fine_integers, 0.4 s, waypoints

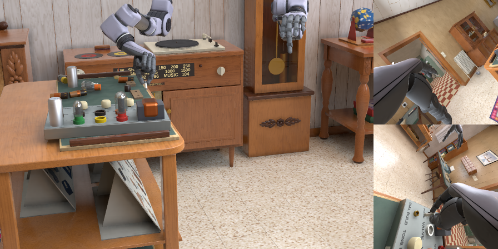R 601 -179 133, 40 14 -91, -4 99 14, 0, tips 15 36 124, 21 55 125, 5 44 69, -12 41 61, -27 38 55. L 455 281 250, 59 4 -80, -80 5 -59, 96, tips 15 12 123, 26 -105 124, 5 -106 125, -16 -106 122, -40 -102 103. Base. Camera 2341 486 573, -91 -27 -31, -28 96 -2
60120,-17930,13292,-100,27251,2016,0,1472,3589,12372,2110,5474,12503,500,4367,6878,-1152,4127,6108,-2721,3802,5534,45456,28132,25002,-18037,18700,-5520,9600,1502,1198,12309,2592,-10543,12444,500,-10620,12530,-1612,-10634,12168,-3973,-10203,10318,0,0,0

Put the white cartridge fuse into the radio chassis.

66005,-12019,12856,1373,27113,1474,0,1622,3868,12283,2101,5123,12375,500,4367,6870,-1139,4135,6109,-2714,3803,5603,45475,28150,25018,-18033,18723,-5545,9600,1500,1194,12310,2592,-10540,12445,500,-10616,12531,-1612,-10633,12168,-3972,-10201,10319,7,5,0
